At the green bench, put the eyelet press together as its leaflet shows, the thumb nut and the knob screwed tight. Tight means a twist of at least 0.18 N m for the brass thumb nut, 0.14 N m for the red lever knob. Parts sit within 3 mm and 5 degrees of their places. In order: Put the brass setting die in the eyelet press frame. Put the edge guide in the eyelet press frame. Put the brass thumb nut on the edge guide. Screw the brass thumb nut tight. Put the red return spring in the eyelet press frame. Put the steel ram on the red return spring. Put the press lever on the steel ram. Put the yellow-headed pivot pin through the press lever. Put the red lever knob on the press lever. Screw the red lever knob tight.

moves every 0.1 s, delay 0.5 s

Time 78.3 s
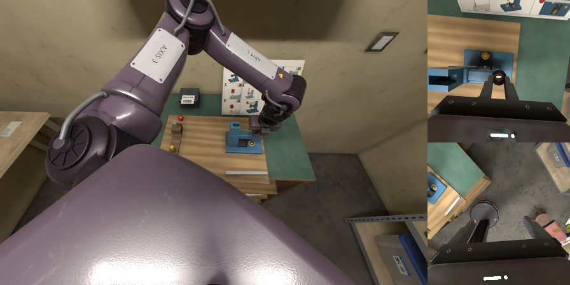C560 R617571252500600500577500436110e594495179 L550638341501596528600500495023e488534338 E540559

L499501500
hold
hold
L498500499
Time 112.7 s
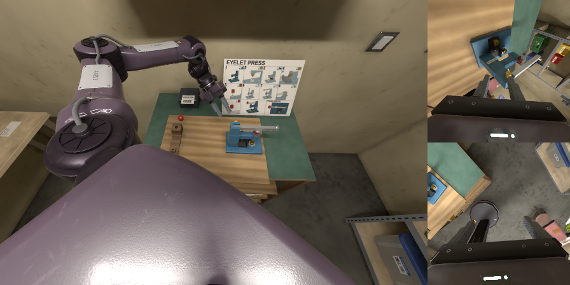C560 R617571252500600500577500436110e594495179 L512627360551571451575436486048e430556338 E540559

L447525523516506513500
L447525522516506514500
L448526521515506514500
L457527518513505512500
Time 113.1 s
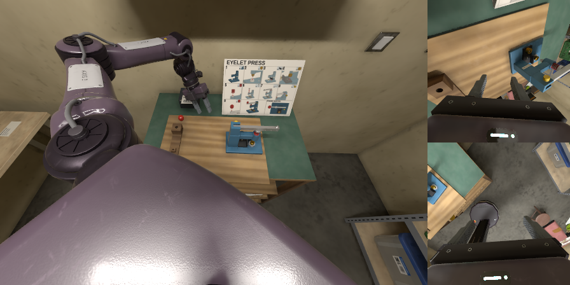C560 R617571252500600500577500436110e595495179 L487637370533589468584457466054e423553335 E540559

L468527514510504509500e500501500
L483522507506502505500
L495515502
L500508498
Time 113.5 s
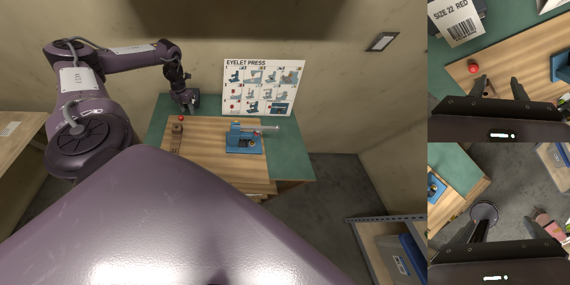C560 R617571252500600500577500436110e595495179 L464649381512599488586484451054e418554331 E540559

L501501498
hold
hold
L500502499
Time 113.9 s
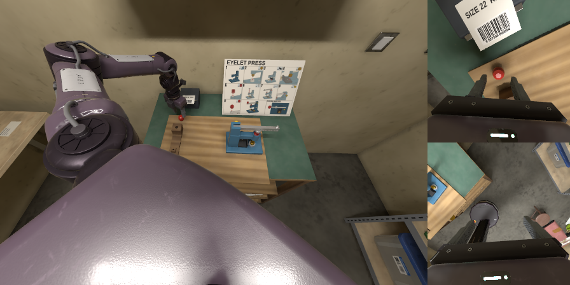C560 R617571252500600500577500436110e595495179 L452660386501600500584499446054e417555330 E540559

L500507499
L500512499
L500514499
L500512499
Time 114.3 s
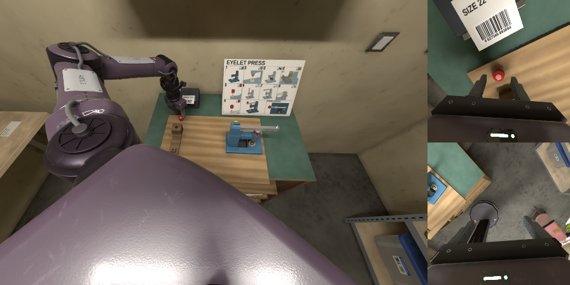C560 R617571252500600500577500436110e595496179 L452661386500600500584500446054e418555331 E540559

L500507499500500500474
L500504498
L500502498
hold
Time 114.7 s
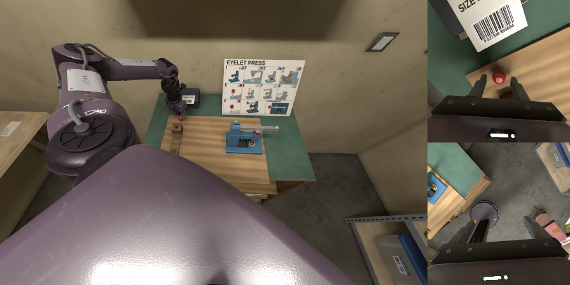C560 R617571252500600500577500436110e595495179 L452665386500600500584500446054e419556332 E540559

hold
L500499499
hold
hold
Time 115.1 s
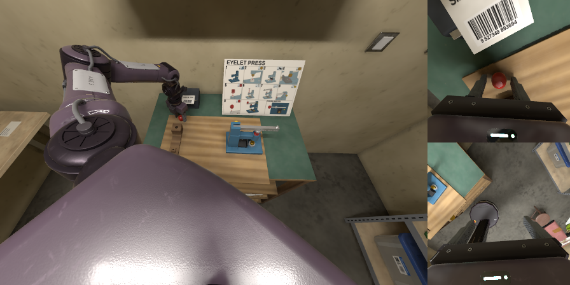C560 R617571252500600500577500436110e595496179 L452669386500600499584499446054e421557333 E540559

hold
hold
hold
L501499499
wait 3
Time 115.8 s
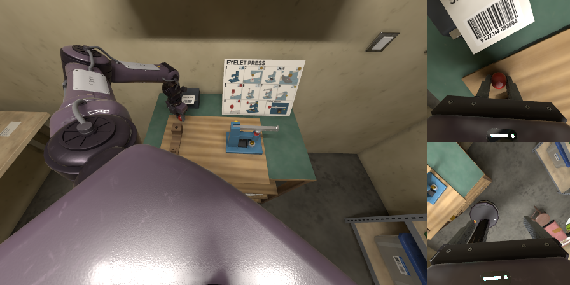C560 R617571252500600500577500436110e595495179 L452669386500600500584499446032e421558333 E540559

L500492499
L501484498501499500500
L509473495500493500500
L518464491500486500500
L530459487500477501500
L539458483499470501500
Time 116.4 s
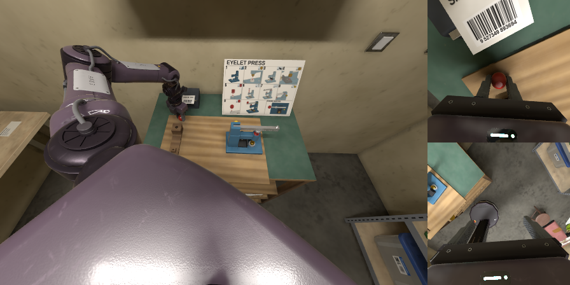C560 R617571252500600500577500436110e595495179 L452669386500600500584499446032e421558333 E540559

L545461481499467500500
L548464480500466500500
L550469479499465500500e521493514
Re501500502 L552473478499465500500e528487516
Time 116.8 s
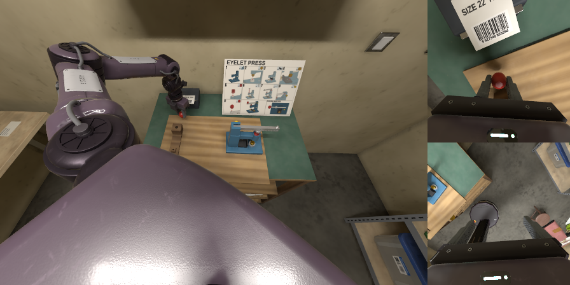C560 R617571252500600500577500436110e595495179 L457658385501600500589500455032e418555330 E540559

Re501501503 L553477477500466500500e534481517
L555480476500466500500e539476516
L555481476499466500500e544472514
L554481477499466500500e548469510
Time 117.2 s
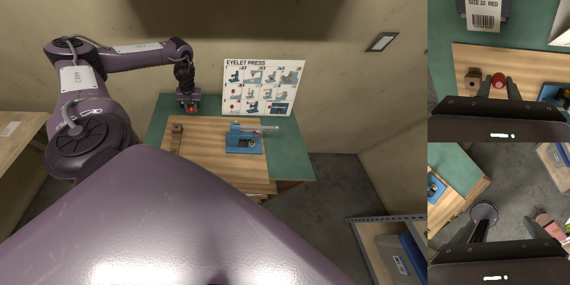C560 R617571252500600500577500436110e595495179 L475641378500600501600500503032e420553333 E540559

L554481477500466500500e549471506
L554482477500466500500e550478503
L554482477500466499500e551483500
L554482477500466499500e552483495
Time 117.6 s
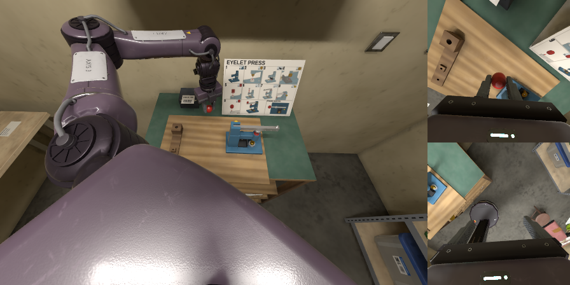C560 R617571252500600500577500436110e595496179 L499631368500600500585500552032e434545339 E540559

L554484477500466500500e554485491
L555487477500466500500e555488487
L556492477500466499500e555496485
L554497477500467499500e553501482
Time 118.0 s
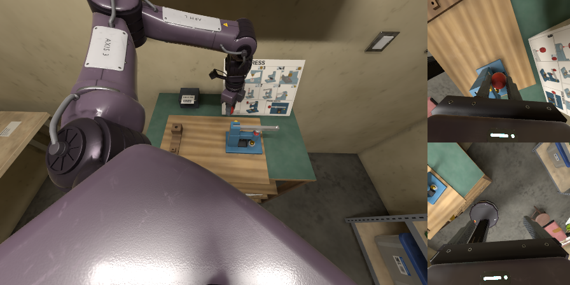C560 R617571252500600500577500436110e594496179 L523623359499600500548500588032e454532342 E540559

L544504480500472500500e548505481
L533509485500479499500e536509485
L517513492500488499500e520513493
L503513499
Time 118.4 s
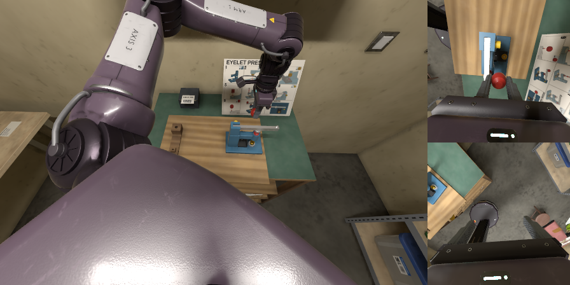C560 R617571252500600500577500436110e594496179 L547616349499600500498500600032e477526338 E540559

L497509501
hold
hold
hold
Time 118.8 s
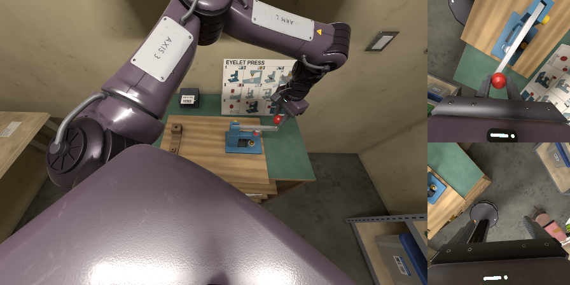C560 R616571252500600500577500436110e593496179 L568618340499600500457500590032e496527331 E540559

hold
hold
L497499501
L496499501
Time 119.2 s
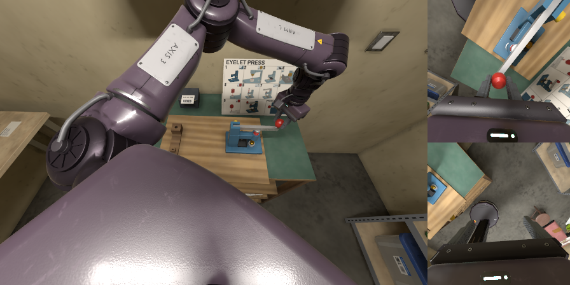C560 R616571252500600500577500436110e594495179 L569622340500600500454500589032e498530331 E540559

hold
hold
hold
hold
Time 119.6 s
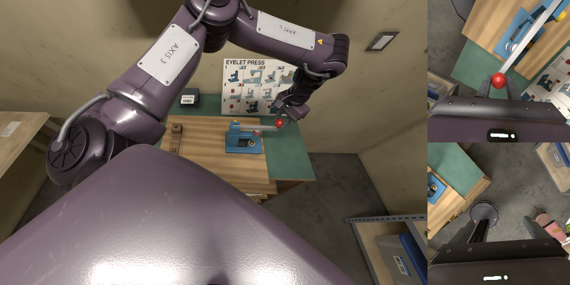C560 R616571252500600500577500436110e594496179 L569622340500600500454500589032e498530331 E540559

L498500501
L499500502501500501500
L499501501
L499503499
L498504499
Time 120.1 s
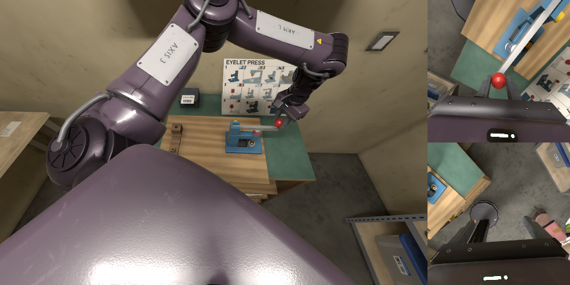C560 R616571252500600500577500436110e594496179 L569622340500600500454500589032e498530331 E540559

L498504500
L498504500
L498504499
hold
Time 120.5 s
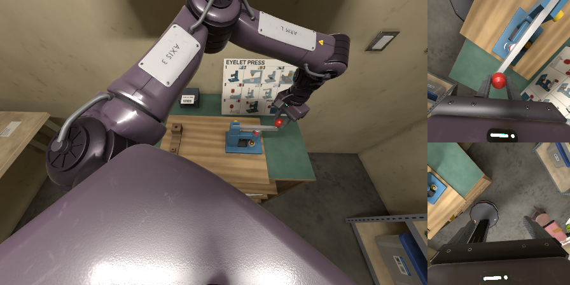C560 R616571252500600500577500436110e594496179 L569622341499600501454499589032e499530331 E540559

hold
L498500499500515499500
L497500500500531499500
L497500500500543500500e504489494
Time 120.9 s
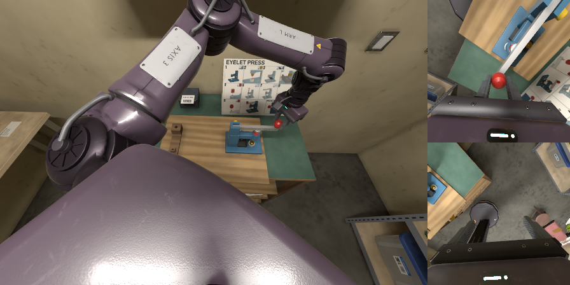C560 R616571252500600500577500436110e594496179 L569624341499600501454499589032e499531331 E540559

L497500500500553500500
L497500500500557500500
L497500500501558500500e503495496
L497500500501558500500e502500499
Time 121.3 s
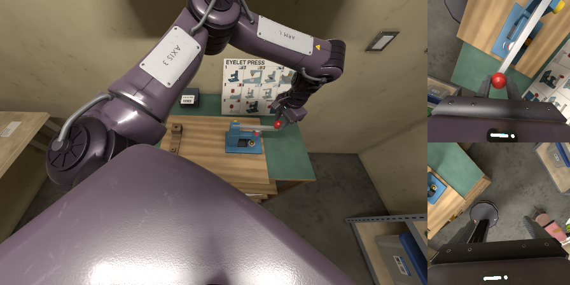C560 R616571252500600500577500436110e594496179 L569625341499600501469498595032e499531331 E540559

L497500500500558500500
L497500501500558500500e503498497
L497500501501558499500e502500499
L498500500501558499500e502499498
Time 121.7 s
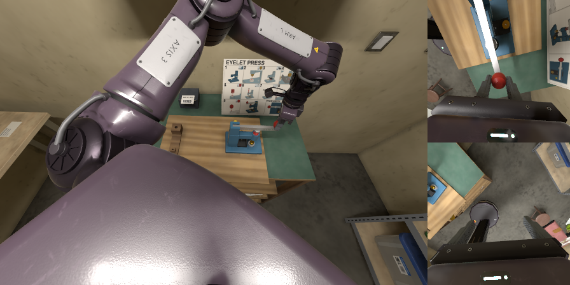C560 R616571252500600500577500436110e594496179 L569625341501600501547499588032e499526329 E540559

L498501500500559500500e502500498
L498500500500559500500e503502499
L498500500500558499500e502503500
L498500500500558499500e503501498
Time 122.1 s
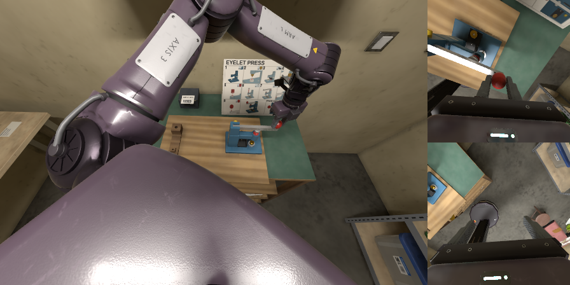C560 R616571252500600500577500436110e594496179 L569625341501600500598499519032e499524329 E540559

L499500500500558500500e504502498
L499500500500558500500e505504499
L499500500500558499500e504503499
L499500500500558499500e504504499
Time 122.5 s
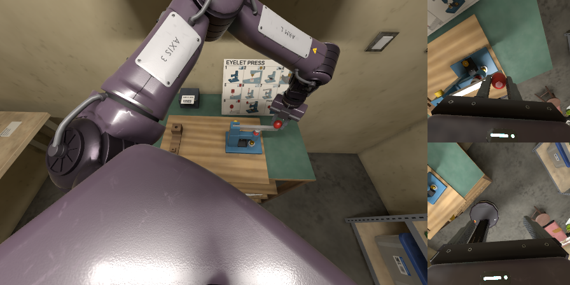C560 R616571252500600500577500436110e594496179 L569625341501600499576499435032e499523328 E540559

L499500500500558500500e504507500
L499500500500558500500e504507500
L499500500500559500500e504504499
L499500499500559499500
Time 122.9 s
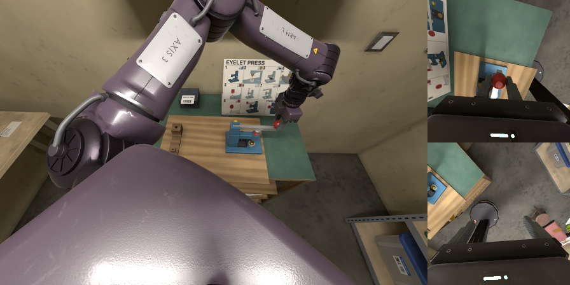C560 R617571252500600500577500436110e594496179 L569625341500600498498498400032e500523328 E540559

L499500499500556499510
L499500499500548500508
L499501500500534500500
L498500500500506499500
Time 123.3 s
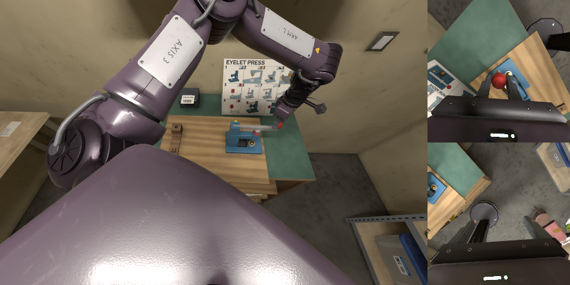C560 R617571252500600500577500436110e594496179 L569625341499600499421498439032e500524328 E540559

L498499500500477499500
L497499500500457500500
L498499501500447500500
L498499500500443500500
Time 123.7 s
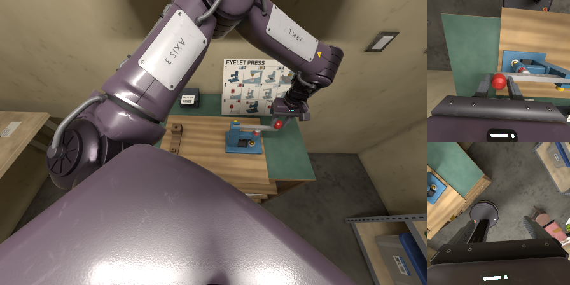C560 R617571252500600500577500436110e594496179 L569625341498600500400498506038e502521325 E540559

L498500499500442500500
L498500499500442500500
L498499499500442500500
L498499500500441500500
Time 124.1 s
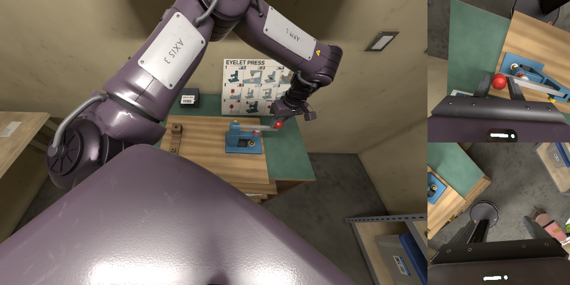C560 R616571252500600500577500436110e594496179 L569625341498600499404498472041e501523326 E540559

L498500500500442500500
L498500499500442500500e499509503
L498499499500442500500e500504501
L498499499500442500500e502500499
